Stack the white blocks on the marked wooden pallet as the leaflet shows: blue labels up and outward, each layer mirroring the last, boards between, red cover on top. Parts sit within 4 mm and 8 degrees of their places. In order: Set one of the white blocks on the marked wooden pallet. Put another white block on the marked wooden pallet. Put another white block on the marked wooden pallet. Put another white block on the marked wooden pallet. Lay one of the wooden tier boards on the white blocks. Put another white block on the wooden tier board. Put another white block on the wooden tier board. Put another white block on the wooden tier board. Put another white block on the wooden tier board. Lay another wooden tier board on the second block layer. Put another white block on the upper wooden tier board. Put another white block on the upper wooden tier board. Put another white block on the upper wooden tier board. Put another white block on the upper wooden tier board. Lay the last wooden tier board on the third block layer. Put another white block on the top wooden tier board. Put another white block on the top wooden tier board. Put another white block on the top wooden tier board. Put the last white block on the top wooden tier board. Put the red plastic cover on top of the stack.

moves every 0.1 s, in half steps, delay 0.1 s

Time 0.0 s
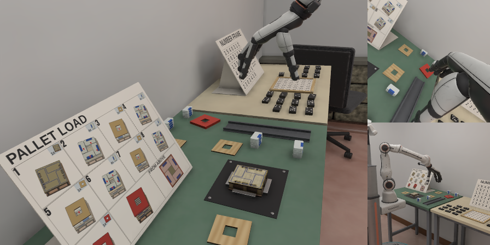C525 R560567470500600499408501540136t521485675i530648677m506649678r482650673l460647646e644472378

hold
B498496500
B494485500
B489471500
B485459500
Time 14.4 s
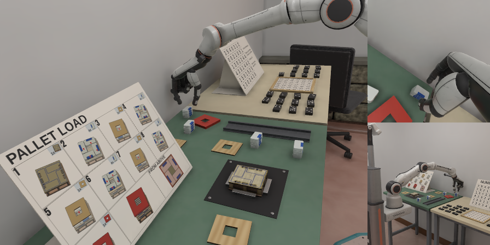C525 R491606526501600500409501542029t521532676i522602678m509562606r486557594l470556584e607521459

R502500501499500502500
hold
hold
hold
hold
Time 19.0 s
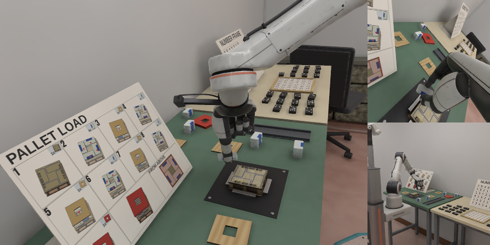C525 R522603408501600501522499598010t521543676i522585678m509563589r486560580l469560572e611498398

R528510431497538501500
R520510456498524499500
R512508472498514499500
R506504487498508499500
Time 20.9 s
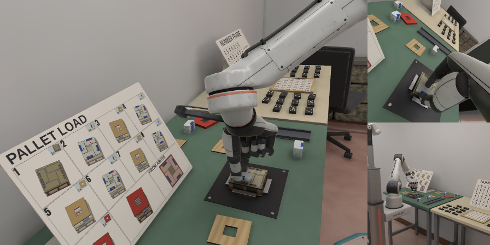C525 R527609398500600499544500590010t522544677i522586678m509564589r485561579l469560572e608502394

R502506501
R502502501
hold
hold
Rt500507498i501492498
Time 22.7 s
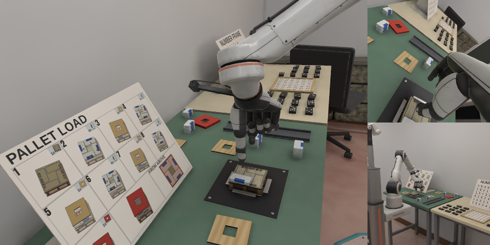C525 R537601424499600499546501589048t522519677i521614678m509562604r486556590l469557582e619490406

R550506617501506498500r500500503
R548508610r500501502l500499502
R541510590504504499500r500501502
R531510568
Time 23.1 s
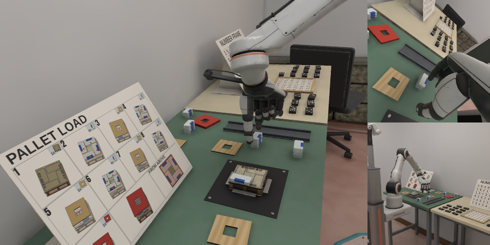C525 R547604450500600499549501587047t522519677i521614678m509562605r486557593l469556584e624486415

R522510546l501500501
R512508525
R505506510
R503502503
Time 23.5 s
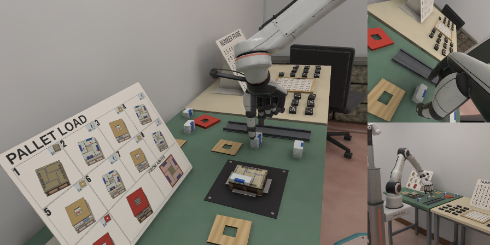C525 R549606455500600499549501587047t522519677i521614678m509562605r486557594l470556585e625486417

hold
hold
R500504500500502500500t500503500i500497500
R500510500t500505500i500495500
R500514500500502500500t500505500i500495500
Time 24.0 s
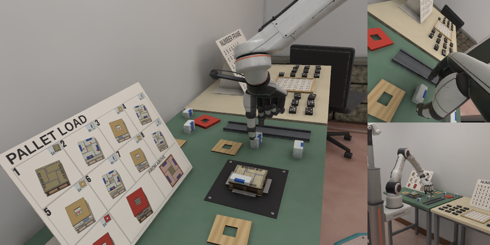C525 R549607455500600500550500587044t522521677i521612678m509562605r486557594l470556585e624486417

R503512499500502500500t499505500i500495500
R503510499500502500500t499504500i500495500
R502510501t500504500i500495500
R502508501t500504500i500495500
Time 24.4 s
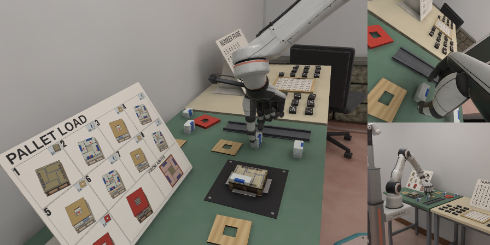C525 R549610455500600500551500586036t521526677i521606678m509562605r486557594l470556585e622488417

R502506501t500505500i500495500
Rt500505500i500495500
Rt500505500i500495500
Rt501500500i500499500
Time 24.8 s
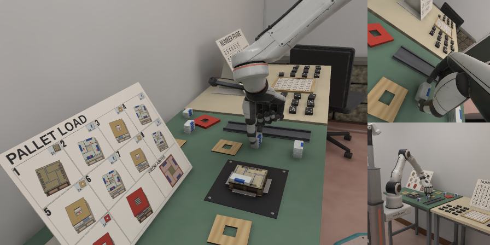C525 R549611455500600500551500586029t521531677i522602678m509562605r486557594l470556585e621488417

Rt500503499i500496499m500500499r500500499l500500499
Rt501507498i501493498m500500496r500500496l500500496
R502496501t501510498i501490498m500500495l501500496
R502486501m500500495r500500496l501501496
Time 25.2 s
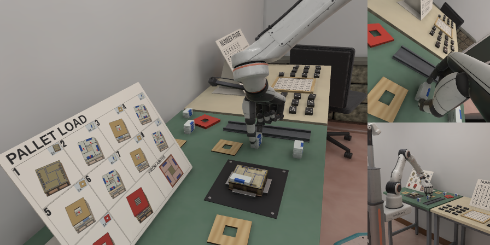C525 R549611455500600500551500586028t521532676i522600678m509562603r486557591l470556582e621488417

R501474496m500500495r500500496l501501496
R499470478m500500496r500500496
R494472456500498500500m500500496r500501496l500501497
R485478421500496500500m500500496r499501496l500501497
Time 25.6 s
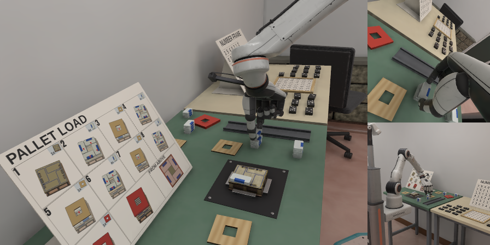C525 R548606451500600500551500586027t521532676i522600678m509562597r486557586l470557578e624486415

R478484393500494500500
R474490374500494500500t500510499m500500496r499501496l500501497
R473494370498494499500
R473498372498494499500m500501497r500502497l500501497
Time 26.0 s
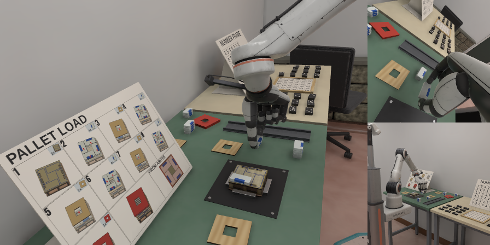C525 R543603427500600501547499588027t521532676i522600678m509562592r486558582l469559574e621488406

R475500377498494499500
R479504397m500502498r500502499
R485506423496496501500
R491508448r499502499
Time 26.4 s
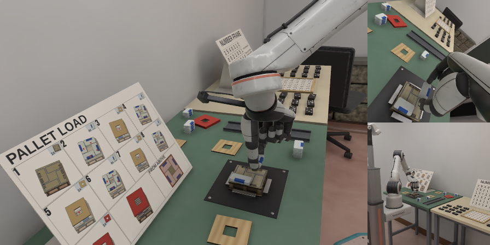C525 R538604400501600501544499590028t521532677i522600678m509564589r486560580l469559572e616494396

R495508471497498501500
R498506489
hold
hold
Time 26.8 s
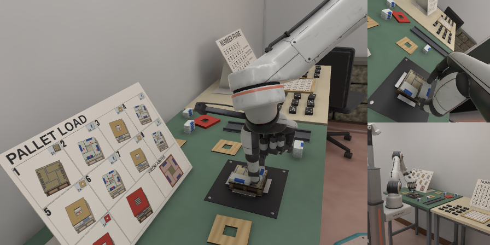C525 R537605396501600501543499590028t521532677i522600678m509564589r485561579l469559572e615495394

hold
hold
R504504501
R506510502497502501500
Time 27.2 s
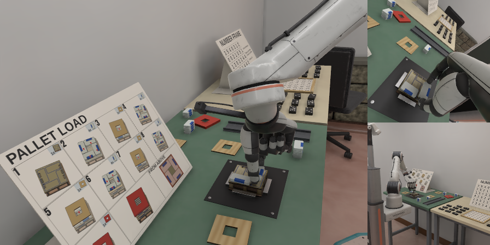C525 R537605396500600500543500590028t521532677i522600678m509564589r485561579l469559572e615495394

R504514501
R503514503
R503512503
R504506501
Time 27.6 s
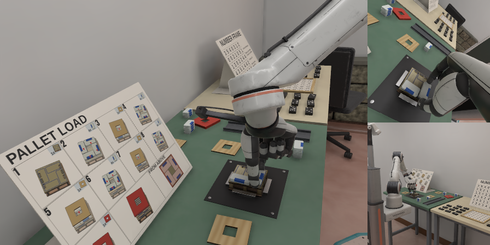C525 R537609397500600499544501590028t521532677i522600678m509564589r485561579l469559572e614496394

R502502501
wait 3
Rt500505499i500496499
R502500501t500499500i500499500
Ri500501500
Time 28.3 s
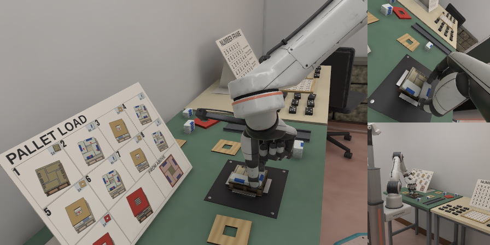C525 R537609397500600499544501590029t521532677i521601678m509564589r485561579l469559572e614496394

R504496501t500498500i500502500
R504486501t500498500i500502500
R504476501t500497500i500503500
R505468504t500491500i500508500m500499506r500498505l501498504
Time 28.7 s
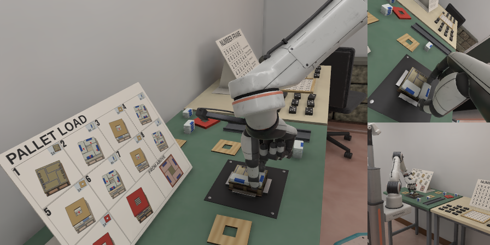C525 R537607397500600499544501590033t521529677i521603678m509564589r485561579l469559572e615495395

R510466508t500489500i500511500m500499508l500498504
R526474524m500499508r500498510l501497508
R545482541502498501500m500500509r500499507l500499505
R566490561t501499500m500500508r500500505l501500505
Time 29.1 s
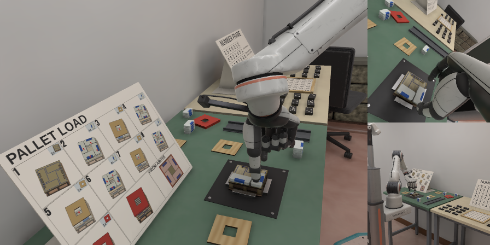C525 R541602400500600499543501590048t521519677i521613678m509563597r486558587l469556579e621490398

R581494573500496500500m500499507r500500503l501500502
R588498582r500500503l501500502
R589502584501496498500l500500502
R588506582503496499500r500499502l500500502
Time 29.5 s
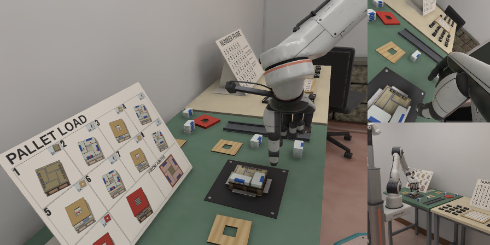C525 R560602419499600498540502592048t522518677i521614678m509562605r486558592l469556583e637480406

R582508575503498499500
R569510564503498499500r500499501l501499501
R552510550l501499501
R535510533
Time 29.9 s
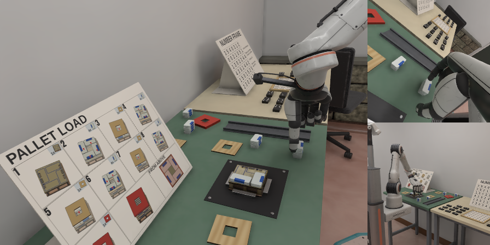C525 R575604433499600498538502592048t522518677i521614678m509561605r486557594l470556584e649475411

R519508517
R510506508
R503502503503498499500
hold
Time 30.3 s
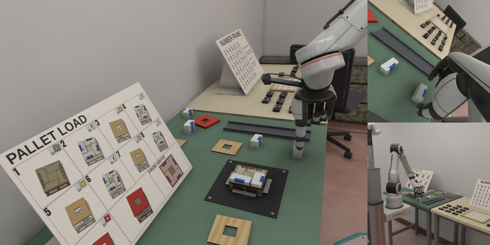C525 R578606436499600499538501593048t522518677i521614678m509561605r486557594l470555585e649475411

hold
R499506502500502500500t500503500i500497501
R499512502501502498500t500505500i500495501
R499514502t500505500i500495500
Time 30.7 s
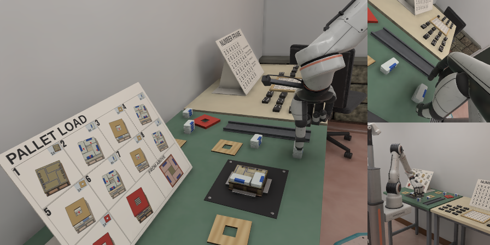C525 R577607436500600500538500592044t522521677i521611678m509561605r486557594l470555585e647476411

R499512502t500505500i500494500
R500512500t500504500i500494500
R502510501t500504500i500495500
R502508501t500505500i500494500
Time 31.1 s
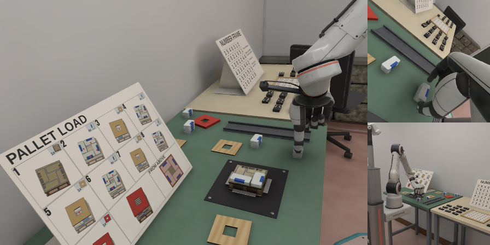C525 R577610436501600500538500592036t522526677i522605678m509561605r486557594l470555585e645476411

R502504501t500505500i500494500
R502502501t500505500i500494500
Rt500505500i500494500
Rt500502499i500497499
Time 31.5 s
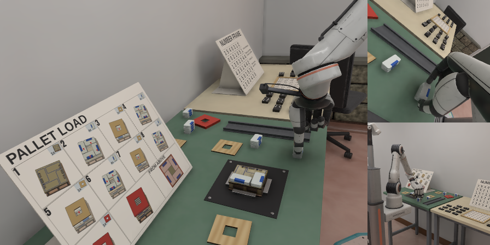C525 R577611436500600500538500592029t522530677i522600679m509561605r486557594l470555585e644477411

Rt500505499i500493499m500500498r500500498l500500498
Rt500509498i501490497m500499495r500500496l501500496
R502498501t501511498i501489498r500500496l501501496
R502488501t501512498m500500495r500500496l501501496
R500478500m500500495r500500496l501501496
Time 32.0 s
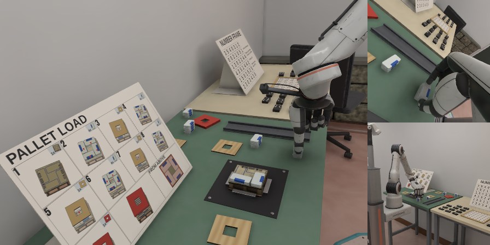C525 R577610436501600500538500592027t522531676i522598678m509561600r486557590l470556580e645476411

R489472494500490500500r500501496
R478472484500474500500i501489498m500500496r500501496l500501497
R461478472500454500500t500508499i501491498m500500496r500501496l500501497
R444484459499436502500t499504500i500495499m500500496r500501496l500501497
